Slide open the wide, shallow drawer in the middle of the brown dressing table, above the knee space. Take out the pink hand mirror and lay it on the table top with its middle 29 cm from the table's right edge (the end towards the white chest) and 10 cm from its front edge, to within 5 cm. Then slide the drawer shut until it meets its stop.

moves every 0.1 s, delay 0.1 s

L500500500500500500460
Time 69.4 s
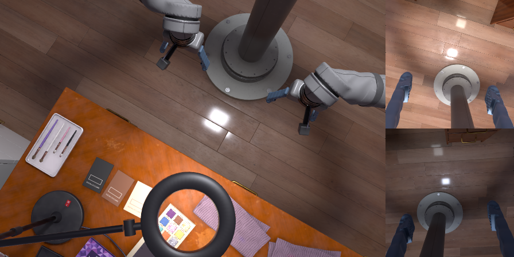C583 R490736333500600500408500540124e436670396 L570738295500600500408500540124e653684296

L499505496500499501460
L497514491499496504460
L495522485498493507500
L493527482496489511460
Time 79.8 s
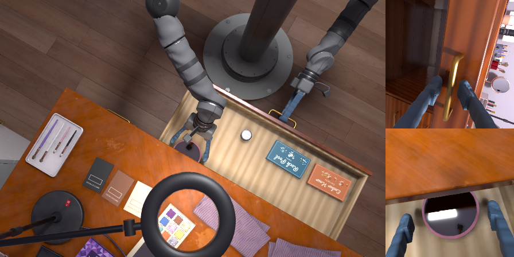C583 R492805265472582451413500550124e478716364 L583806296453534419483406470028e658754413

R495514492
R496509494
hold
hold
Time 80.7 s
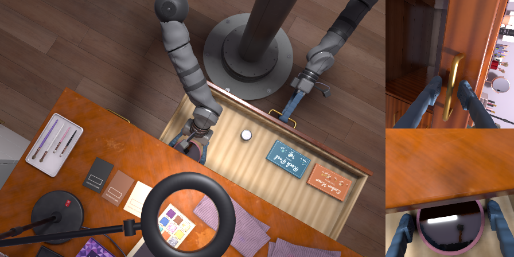C583 R490810262472582450413500550120e482718363 L583806296453534419483406470028e658754413

R499501501499500500460
R499501501499500500490
R500500501500500500490
R501493503500500500490
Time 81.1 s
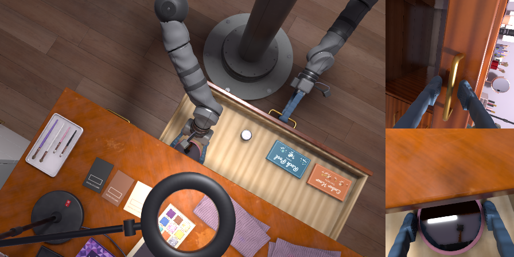C583 R490810262471582450413500550112e481718363 L583806296453534419483406470028e658754413

R504485507500498500500
R511478517500494500500
R517477529500489500500e462488519
R523482540500485500500e459489525
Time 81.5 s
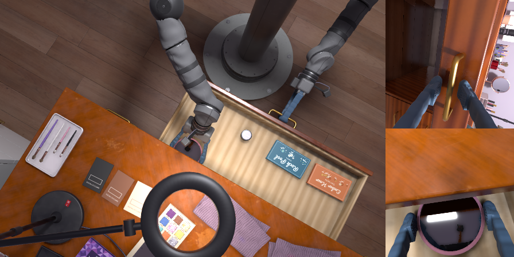C583 R492805266473582449411500546112e473715367 L583806296453534419483406470028e658754413

R526487546500482500500e461491527
R527490548501482499500e465493528
R524488546501482499500e468492527
R515484537501485499500e472488523
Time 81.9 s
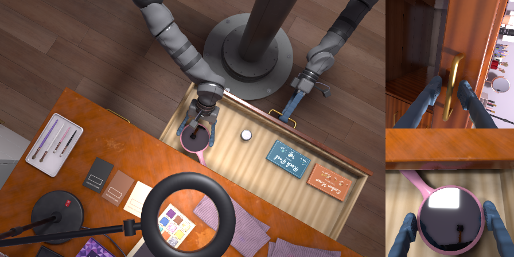C583 R501800281484582445404500527112e460713377 L583806296453534419483406470028e658754413

R507481526500488500500e476486518
R502484514500492500500
hold
hold
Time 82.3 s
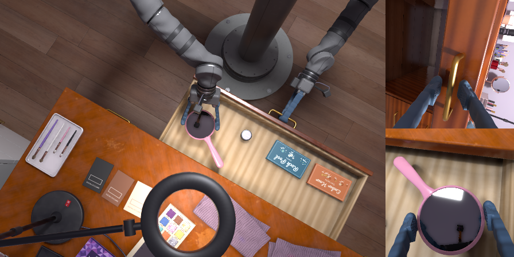C583 R503795289491582443401500515112e454709381 L583806296453534419483406470028e658754413

hold
hold
R494489499500496500500
R487479497500492500500
R473469493500486500500
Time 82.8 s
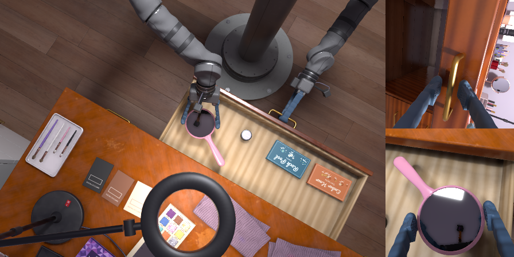C583 R503793290493582443401500511112e452706382 L583806296453534419483406470028e658754413

R462468490500483500500
R450470488500485500500
R443476489500489499500e479463516
R438483489e484470514
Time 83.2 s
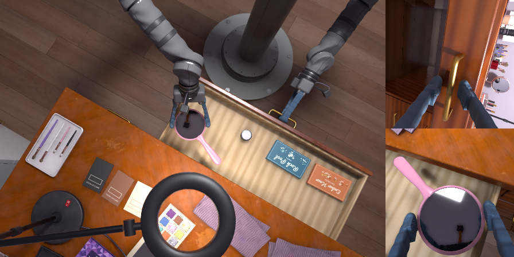C583 R492783287502582443400499495112e445697386 L583806296453534419483406470028e658754413

R436488490e488476512
R434492491e491483510
R434495492e494488508
R433498492499500501500e496493506
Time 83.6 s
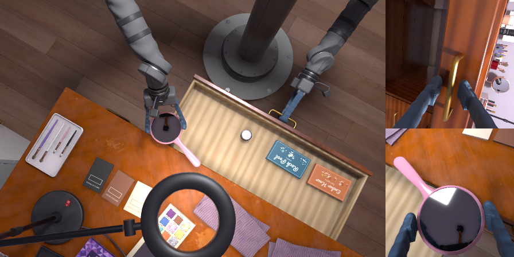C583 R470779283506582443401501490112e440688390 L583806296453534419483406470028e658754413

R434499492
R434500493
R434500493
R436504493
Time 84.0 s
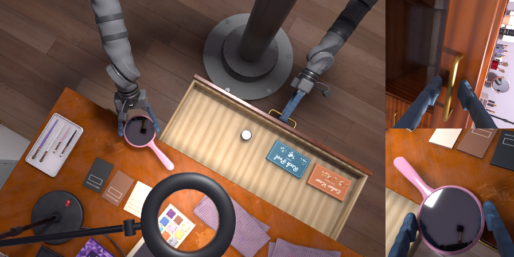C583 R445778280506582443401500490112e439688392 L583806296453534419483406470028e658754413

R440507493
R452513495
R465516496
R480517498
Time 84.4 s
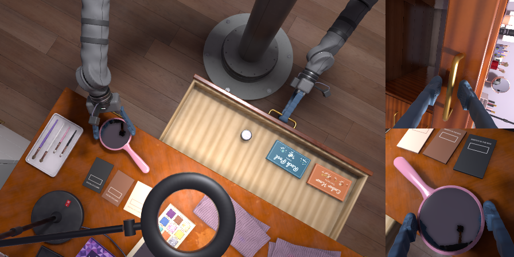C583 R427781278506582443401501490112e442695390 L583806296453534419483406470028e658754413

R489515499
R496510499
hold
hold
